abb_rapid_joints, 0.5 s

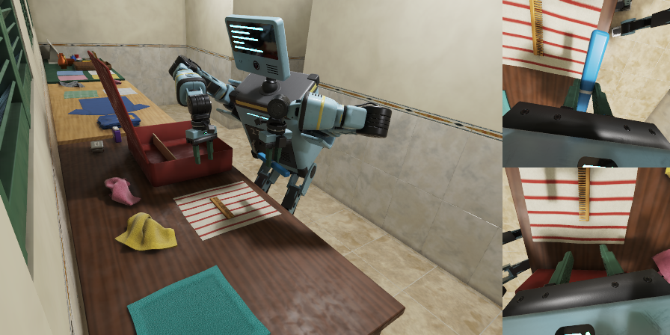R joints 153 14 -118 90 -54 67 159, 517 -20 158, 1 13 -99, 99 -11 0, 50. L joints 152 53 -102 121 -67 91 136, 413 224 189, -1 -2 -100, -93 37 0, 23. Torso joints 357. Base. Camera 1250 728 654, -73 -52 -45, -60 79 6
T_ROB_R: MoveAbsJ [153.3,13.8,-117.8,90.1,-53.9,66.6,158.9], vmax, fine, tool0;
T_ROB_R: g_MoveTo 50.2;
T_ROB_L: MoveAbsJ [151.8,52.6,-102.3,121.5,-66.9,90.6,135.6], vmax, fine, tool0;
T_ROB_L: g_MoveTo 23.2;
Set_torso [356.6];
Set_base [0.0,0.0,0.0];

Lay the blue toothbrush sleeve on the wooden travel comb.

T_ROB_R: MoveAbsJ [156.3,35.9,-116.3,105.3,-58.5,71.7,151.0], vmax, fine, tool0;
T_ROB_L: MoveAbsJ [151.9,52.4,-102.2,121.2,-66.8,90.8,135.6], vmax, fine, tool0;
T_ROB_L: g_MoveTo 19.4;
Set_torso [355.2];
Set_base [0.0,-0.1,0.0];
